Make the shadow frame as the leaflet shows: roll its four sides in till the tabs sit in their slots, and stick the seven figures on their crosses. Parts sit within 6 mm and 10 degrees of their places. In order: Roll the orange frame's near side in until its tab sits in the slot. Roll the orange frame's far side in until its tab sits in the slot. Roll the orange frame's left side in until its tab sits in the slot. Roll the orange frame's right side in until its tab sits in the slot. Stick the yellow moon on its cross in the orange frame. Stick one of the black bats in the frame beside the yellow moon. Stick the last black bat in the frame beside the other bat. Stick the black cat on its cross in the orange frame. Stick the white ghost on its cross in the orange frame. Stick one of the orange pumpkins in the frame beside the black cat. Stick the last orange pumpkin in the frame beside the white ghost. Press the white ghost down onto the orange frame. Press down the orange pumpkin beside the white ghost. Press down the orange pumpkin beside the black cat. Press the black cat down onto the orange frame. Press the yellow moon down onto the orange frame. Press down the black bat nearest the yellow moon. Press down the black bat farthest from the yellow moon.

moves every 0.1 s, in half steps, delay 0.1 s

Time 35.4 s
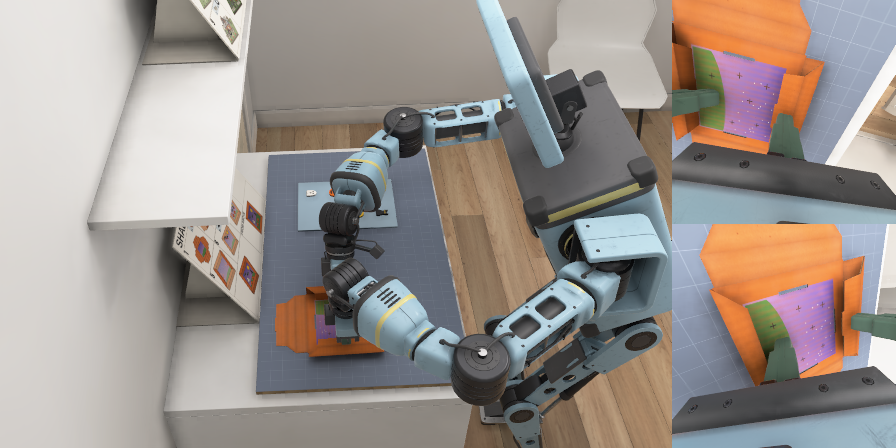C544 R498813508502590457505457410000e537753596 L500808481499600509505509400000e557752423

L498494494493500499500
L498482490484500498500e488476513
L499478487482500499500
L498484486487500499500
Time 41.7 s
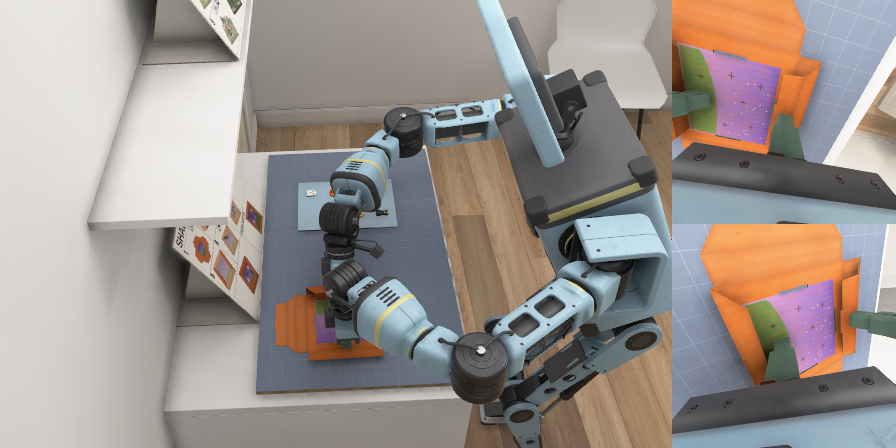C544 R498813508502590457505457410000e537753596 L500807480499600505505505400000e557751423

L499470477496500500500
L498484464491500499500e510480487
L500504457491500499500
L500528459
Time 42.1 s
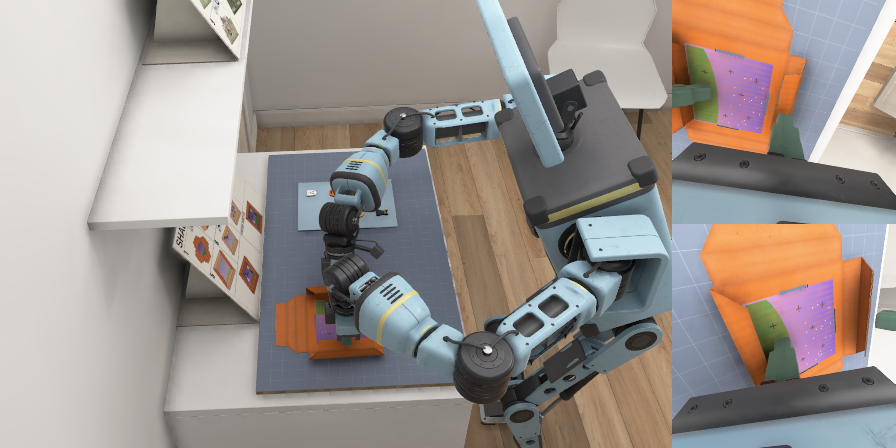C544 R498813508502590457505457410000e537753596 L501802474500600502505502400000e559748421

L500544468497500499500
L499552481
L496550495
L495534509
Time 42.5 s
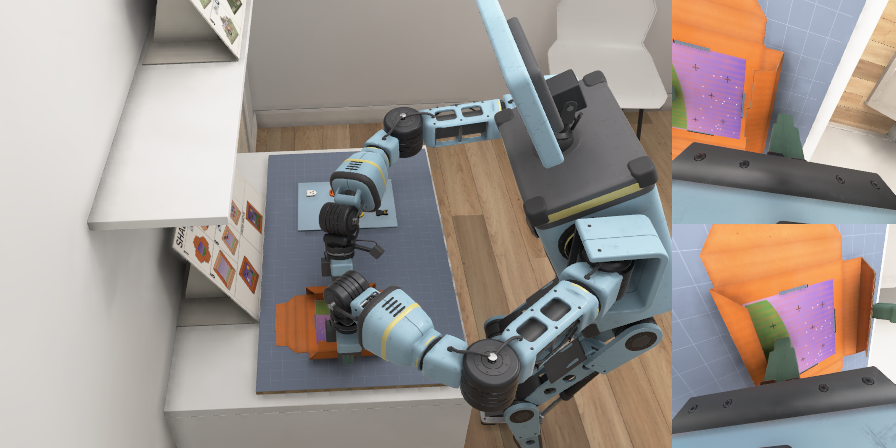C544 R498813508502590457505457410000e537753596 L501811469500600500505500400000e560752419

L496512517
L496494517496500502500
L497486514492500501500
L496484517487500499500
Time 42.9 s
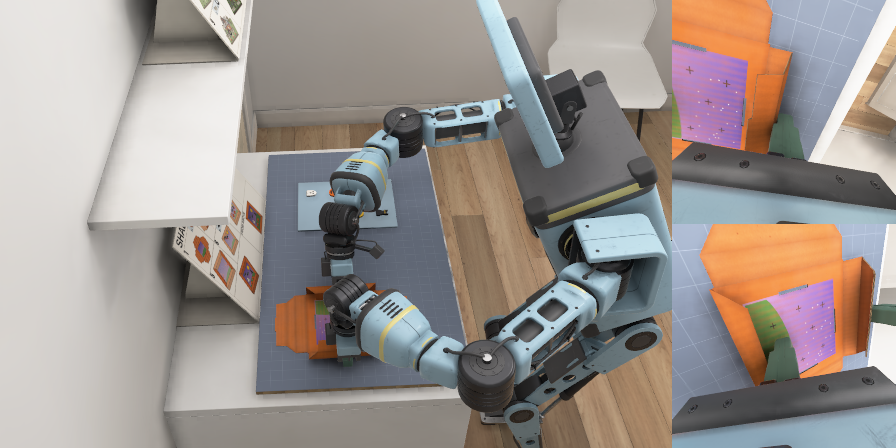C544 R498813508502590457505457410000e537753596 L501813472499600498505498400000e558752422

L496486521484500498500
L495492526486500497500
L495498526491500499500
L496504523496500500500
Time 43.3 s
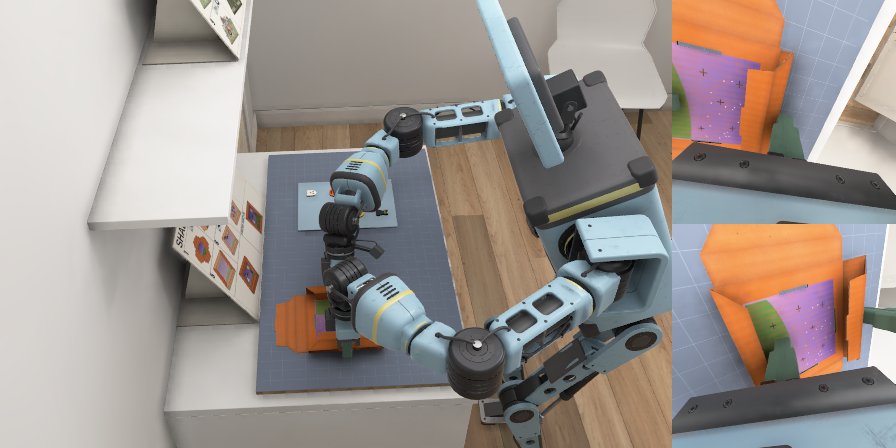C544 R498813508502590457505457410000e537753596 L500809476500599487505487401000e554750428

L496504517e492494512
L497492503e497488503
L498476494
L499468492506500500500
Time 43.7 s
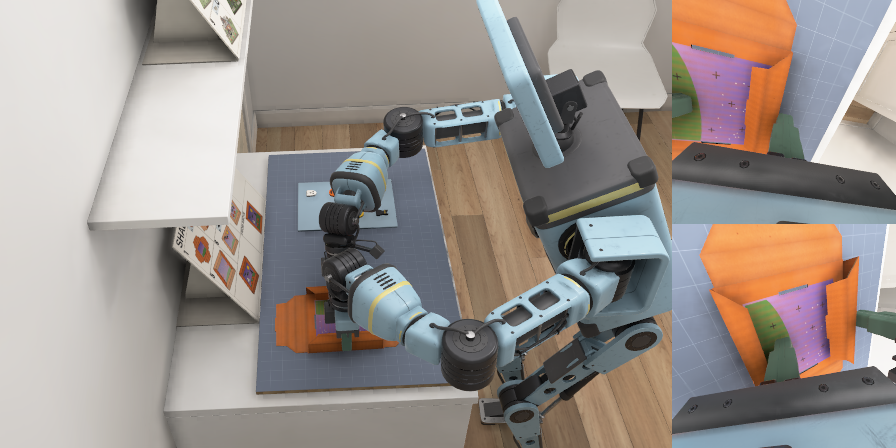C544 R498813508502590457505457410000e537753596 L500808477500599485505485401000e553748429

L499472492509500501500
L498484494511500500500
L496494502511500500500
L496504506511500500500
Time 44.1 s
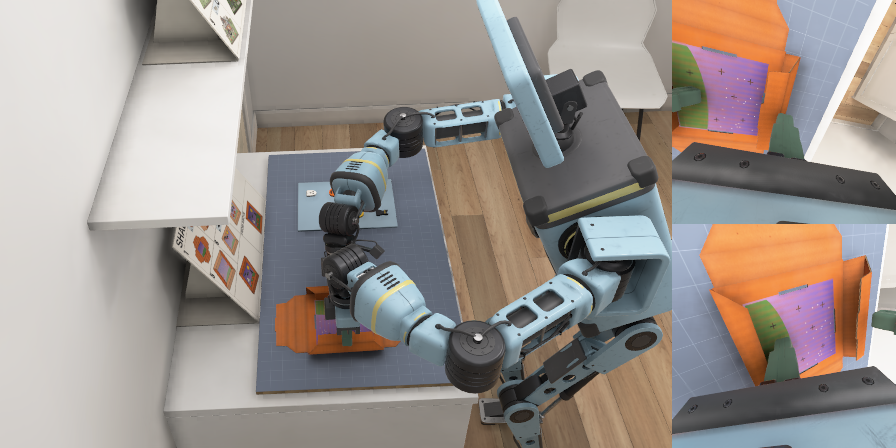C544 R498813508502590457505457410000e537753596 L500803477500600491505491400000e555747426

L496510510509500501500
L497520510509500501500
L497528508511500500500
L496530506511500500500
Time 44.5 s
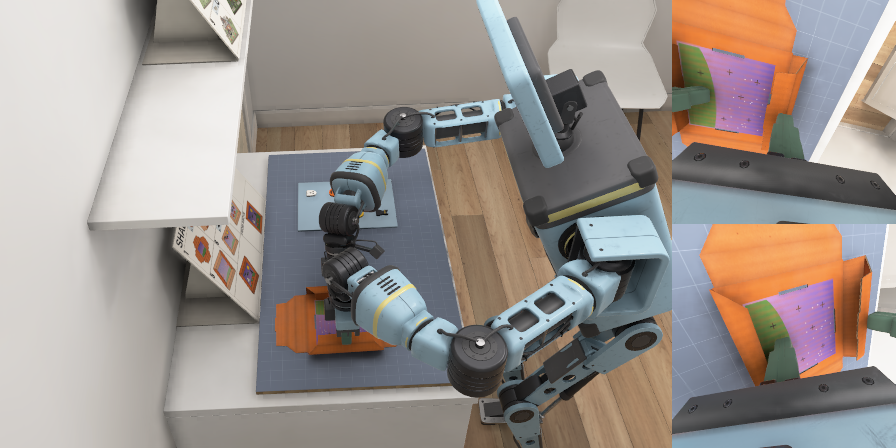C544 R498813508502590457505457410000e537753596 L500805479499600499505499400000e556750425

L497530503509500501500
L497524499
L497516499502500499500
L497510499
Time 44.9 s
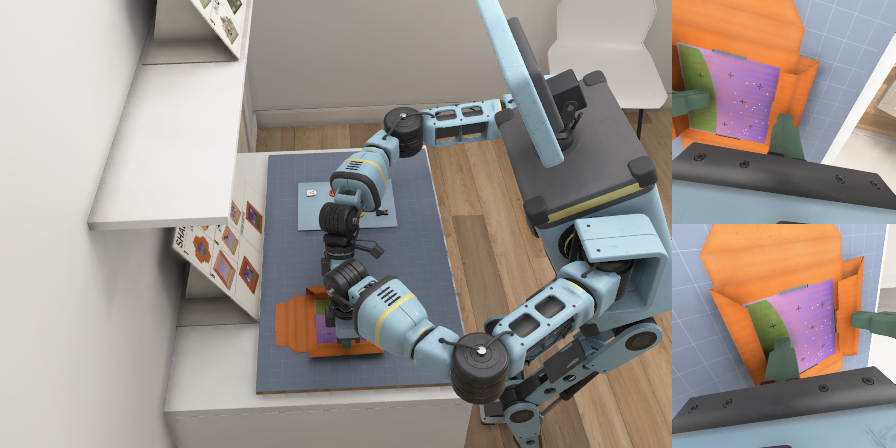C544 R498813508502590457505457410000e537753596 L500809480499600504505504400000e557752424

hold
hold
hold
L498508501
L497510503
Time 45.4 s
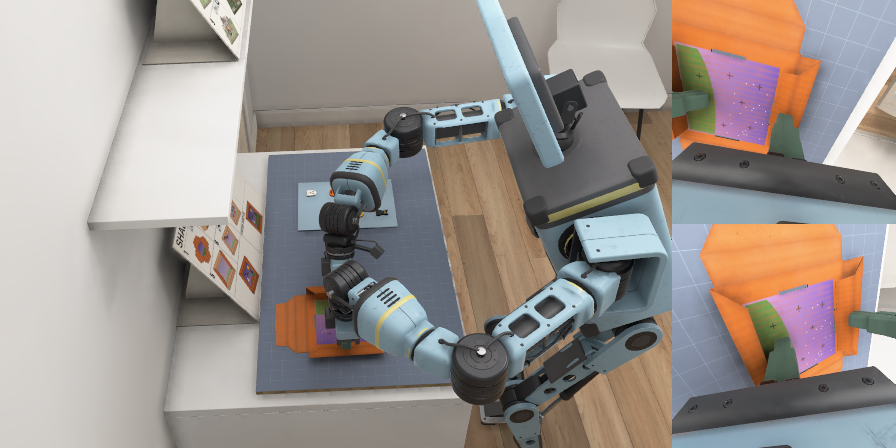C544 R498813508502590457505457410000e537753596 L500810480499600504505504400000e557753424

L498508505502500499500
L496508506
hold
hold
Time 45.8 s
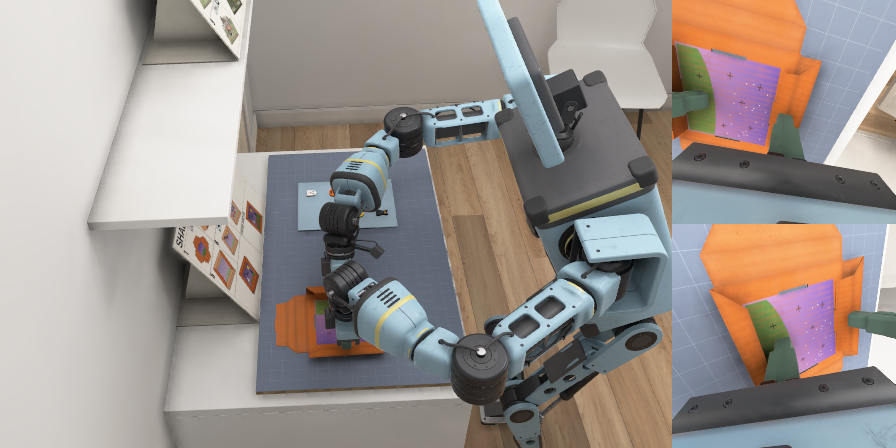C544 R498813508501590457505457410000e537753596 L500810480499600504505504400000e557753424

L497504508
L497500510
L497496508
L496494502
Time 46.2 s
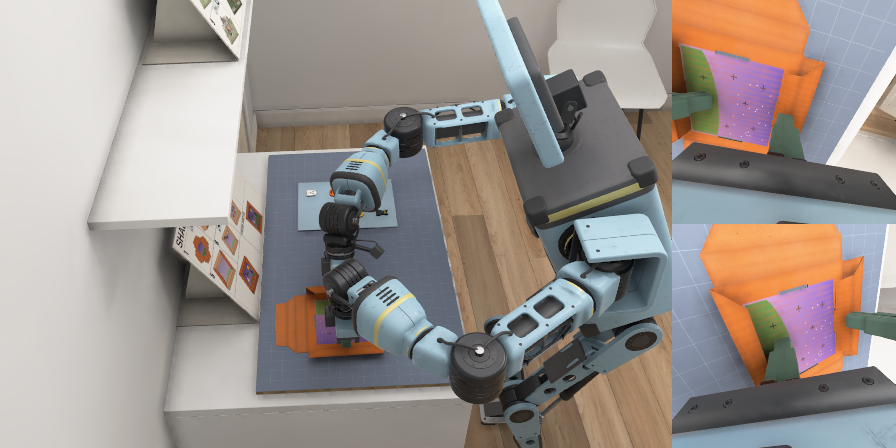C544 R498813508502590457505457410000e537753596 L500809481500600505505505400000e556753425

hold
L497500497
hold
hold
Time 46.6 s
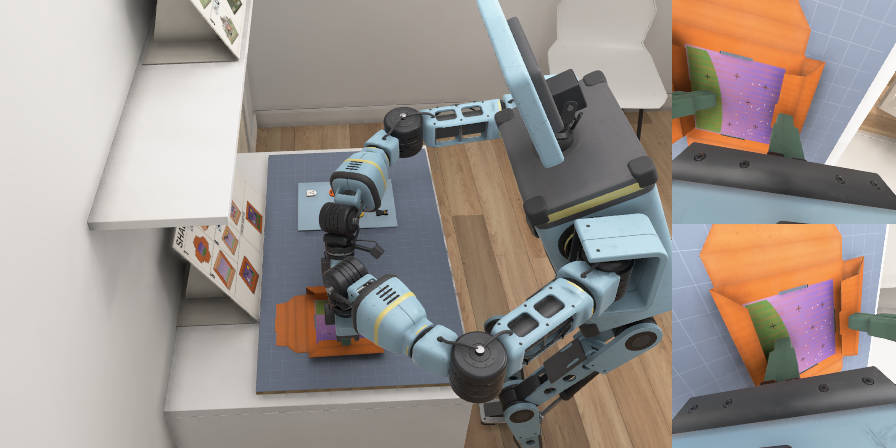C544 R498813508502590457505457410000e537753596 L500808481499600505505505400000e556752424

L497504499
L497502499502500499500
L498492496506500500500
L498482490509500501500
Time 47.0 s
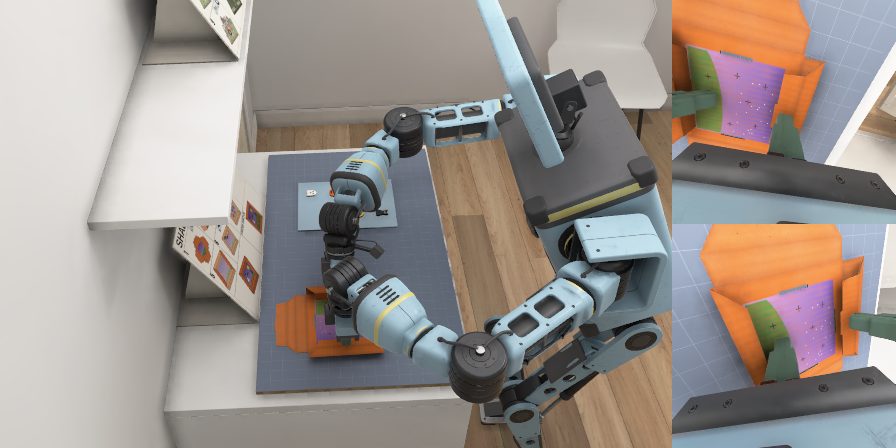C544 R498813508502590457505457410000e537753596 L500807481500600507505507400000e557752424

L499478472500500500500e511482485
L500482457489500500500
L500502446487500499500
L500528448490500497500
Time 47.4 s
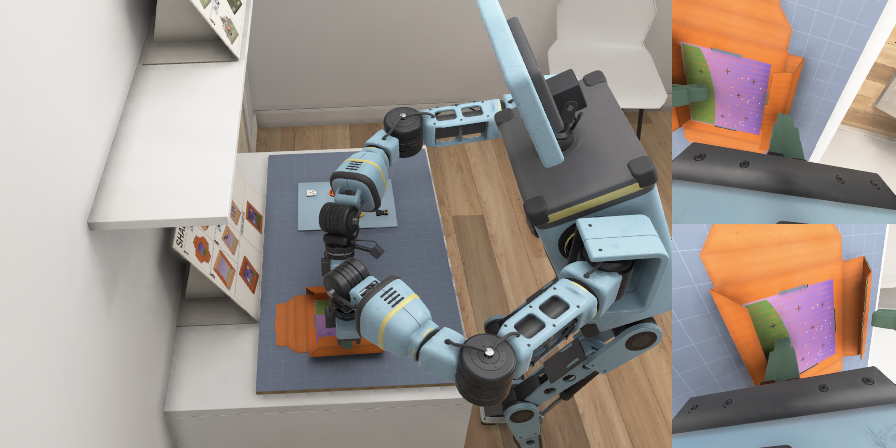C544 R498813508502590457505457410000e537753596 L501804473499600503505503400000e559749420

L501546465495500498500
L497550488497500499500
L495530513496500500500
L495508530491500499500
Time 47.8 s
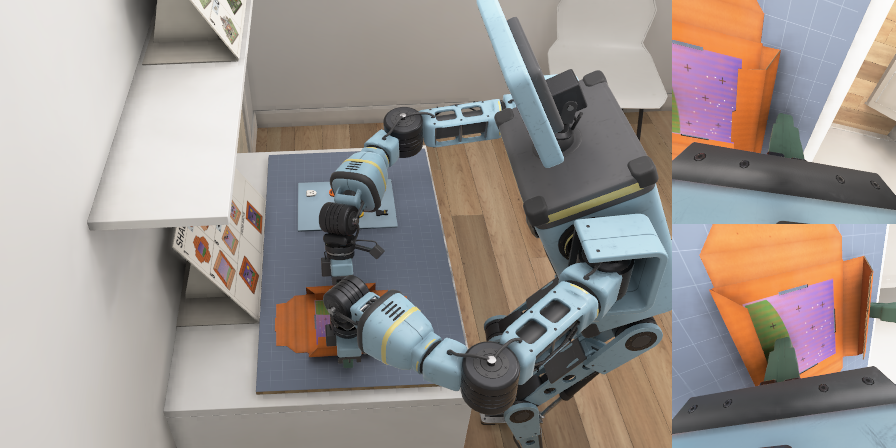C544 R498813508502590457505457410000e537753596 L501813470500600499505499400000e560753420

L496492532487500499500
L495490526485500500500
L496496528487500499500
L496502528489500500500e479488528
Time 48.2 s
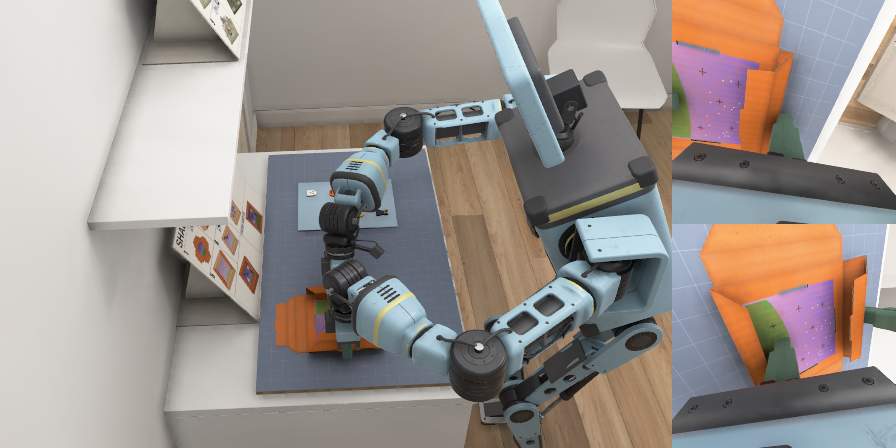C544 R498813508501590457505457410000e537753596 L500810475500599489505489401000e555751426

L496504521
L496500512499500498500
L498486501
L498470494
